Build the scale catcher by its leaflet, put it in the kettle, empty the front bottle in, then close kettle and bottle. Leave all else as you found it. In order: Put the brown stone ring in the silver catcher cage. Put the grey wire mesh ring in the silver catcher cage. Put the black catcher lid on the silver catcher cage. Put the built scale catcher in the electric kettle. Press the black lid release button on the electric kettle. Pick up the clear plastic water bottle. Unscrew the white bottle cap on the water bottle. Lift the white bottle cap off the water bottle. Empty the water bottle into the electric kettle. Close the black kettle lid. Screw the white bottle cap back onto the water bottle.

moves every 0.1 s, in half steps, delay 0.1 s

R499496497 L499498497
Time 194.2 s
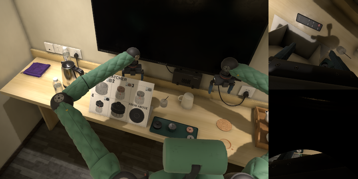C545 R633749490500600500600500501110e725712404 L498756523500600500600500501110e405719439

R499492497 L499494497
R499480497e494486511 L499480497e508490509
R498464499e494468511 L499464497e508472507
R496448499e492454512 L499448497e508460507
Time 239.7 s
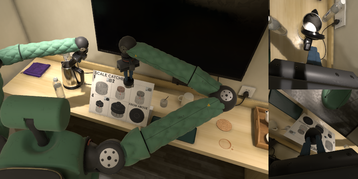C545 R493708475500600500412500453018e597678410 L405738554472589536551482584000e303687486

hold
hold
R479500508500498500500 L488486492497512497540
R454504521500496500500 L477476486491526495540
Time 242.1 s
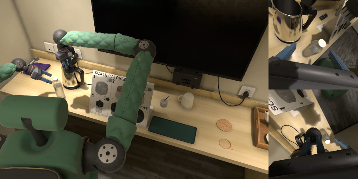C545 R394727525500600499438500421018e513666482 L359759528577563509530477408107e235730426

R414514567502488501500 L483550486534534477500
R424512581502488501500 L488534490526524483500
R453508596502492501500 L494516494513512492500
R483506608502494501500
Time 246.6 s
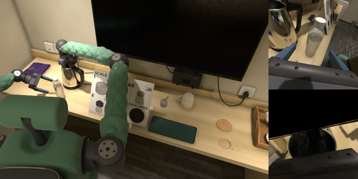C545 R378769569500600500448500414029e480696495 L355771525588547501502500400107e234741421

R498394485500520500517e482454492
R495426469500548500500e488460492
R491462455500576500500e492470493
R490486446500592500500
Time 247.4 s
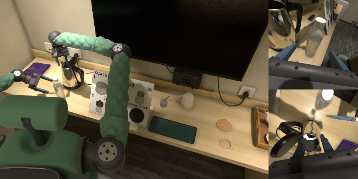C545 R374747556500600500402500480046e484677491 L355771525588547501502500400107e234741421

R489490440499598502500
R489490442500596500500e485466489
R488490444500598500500e479462487
R487490441500600500500e477460486
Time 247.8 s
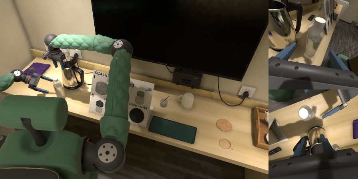C545 R372746544500600500412500548046e485669488 L355771525588547501502500400107e234741421

R489492440500598500500
R491490443500594500500
R492490447500590500500
R491492455499574502500
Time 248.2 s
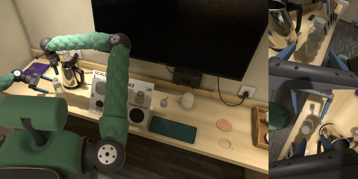C545 R369744532500600501463499593046e483658484 L355771525588547501502500400107e234741421

R495494469499550502500
R499496483498526499500
hold
hold
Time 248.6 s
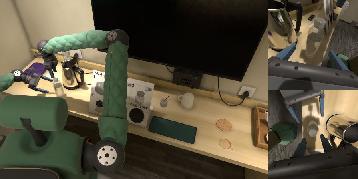C545 R368743526500600501502499600046e481651481 L355771525588547501502500400107e234741421

R503496499
hold
hold
R501496496
R501496496
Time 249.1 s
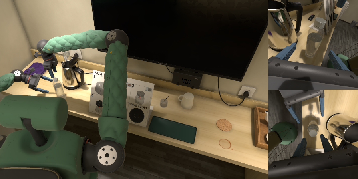C545 R367744526501600500502500600046e481651481 L355771525588547501502500400107e234741421

hold
hold
L515504498
L530512499e514512523
L549522499e520518531
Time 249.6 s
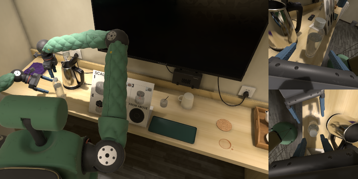C545 R367743526501600500502500600046e481651481 L355771525588547501502500400107e234741421

L561528500e524522537
L563532499
L557524499500500500460
L542518499500500500460
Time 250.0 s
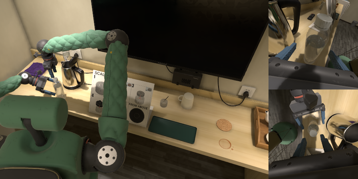C545 R367743526501600500502500600046e481651481 L366777526588547501501500400107e238744427

L532512498500500500460
L517506499
hold
hold
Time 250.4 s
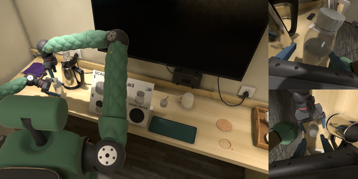C545 R367743526501600500502500600046e481651481 L373781526588547501502499400107e241747431

L501496496502500501470
hold
L503498499500500500500
hold
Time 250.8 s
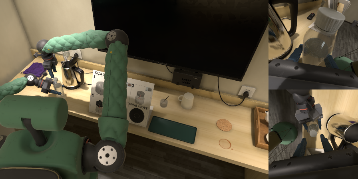C545 R367743526501600500502500600046e481651481 L373781526588547501502500400064e241747431

hold
hold
R501512498 L501496496500500500496
R501528498
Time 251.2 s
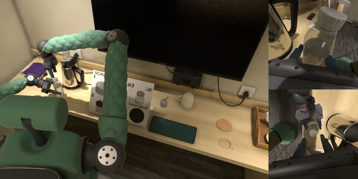C545 R367744526501600500502500600046e481651481 L373781526588547501502500400064e241747431

R501542498 L501496498500500500496
R500544500 L503496499500500500496
R501538498 L503496499
R501526498 L503496499502500501496
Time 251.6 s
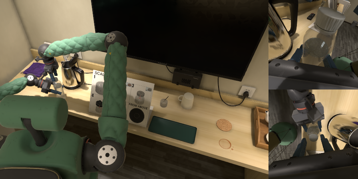C545 R367753526501600500502500600046e479655482 L373781526589546501502499400057e241747431

R503512497
L503498499500500500496
hold
L501498498500500500496
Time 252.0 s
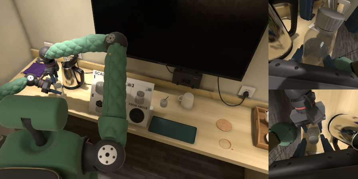C545 R367755526501600500502500600046e479657483 L373781526589546501502500400055e241747431

hold
hold
R501498498502500501460
R501498498502500501460
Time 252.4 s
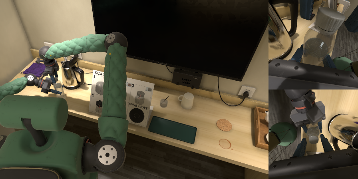C545 R367755526501600500502500600046e479657483 L373781526589546501502500400055e241747431

R501496498500500500460
R503496497500500500490 L503498499
R503496497500498500490
R503496497500486500490
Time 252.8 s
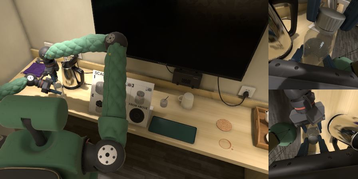C545 R367755526500600501502499600029e479657483 L373781526589546501501500400055e241747431

R501496496500470500500
R501496496500452500500 L501498498500502500505
R503496497500440500500 L501496498500502500500
R503496497498426499500
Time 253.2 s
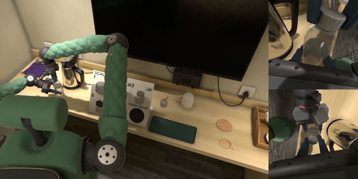C545 R367755526500600501480499598029e480659484 L373781526588547503503500400054e241747430

R503496497498412499500
R503496497500398500500
R503496497500390500500e507550519
R501496496498386499500
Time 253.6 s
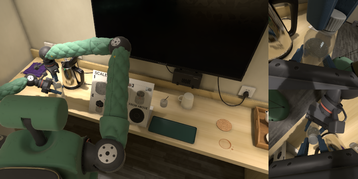C545 R367755526500600501425499566029e483665487 L373781526588547502502500400054e241747431

R501496496498386499500 L501496498
R501496496500382500500
R503496497499384502500e502546515
R503496497498384499500
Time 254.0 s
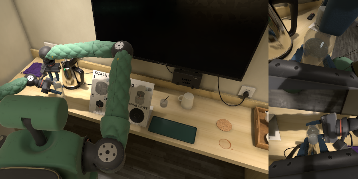C545 R367755526500600501400500491029e486673489 L373781526588547502502500400054e241747430

R503496497498382499500
R501496496498382499500
R503496497498384499500
R503496497500384500500e493538510
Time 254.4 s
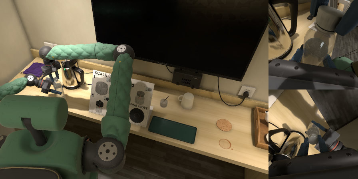C545 R367755526500600500440500420029e488680491 L373781526589546502502500400054e241747430

R503496497498386499500
R503496497498384499500
R503496499498384499500
R503496499500384500500e491532508
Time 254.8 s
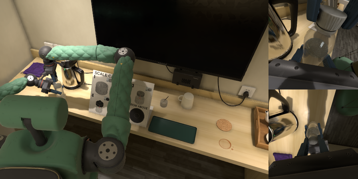C545 R367755526500600500518500402029e489686493 L373781526588547502502500400054e241747430

R503496497500386500500
R503496497500382500500
R503496497498382499500
R503496499498386499500e488522505
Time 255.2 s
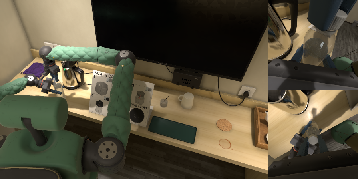C545 R367755526500600500584500446029e490691494 L373781526588547502502500400054e241747430

R503496497500384500500
R501496496500382500500
R501496496501384498500
R501496498501384498500
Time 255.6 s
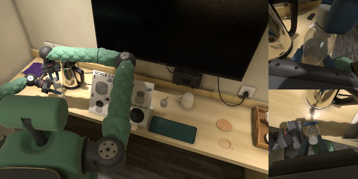C545 R367755526500600500597500525029e490694494 L373781526588547502502500400054e241747430

R503496497500388500500
R503496497500412500500
R503496497500438500510
R501496498500468500500
